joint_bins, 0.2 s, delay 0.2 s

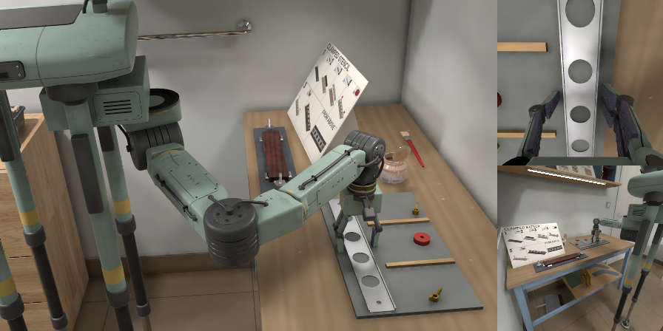R joints 73 85 -85 111 87 -96 -48, 668 -144 27, 0 0 -100, -100 7 0, 70. Torso joints 607. Base. Camera 307 -1112 809, 10 87 -49, 99 -14 -4

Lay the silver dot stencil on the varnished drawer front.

128 128 128 128 128 128 128 95 128 128 128 128
